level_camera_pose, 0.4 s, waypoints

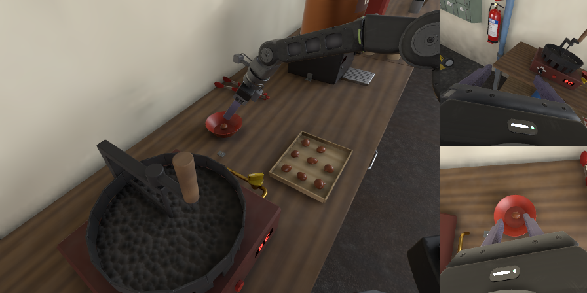R 11 515 719, -46 86 21, 41 0 91, 53. L 161 387 -261, -87 35 35, 35 -7 93, 110. Camera 616, -4 69 72, 100 5 0
R503629430454586521541500591053 L540597185413535535535493593110

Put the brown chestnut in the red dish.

R512612426454586520541500591080
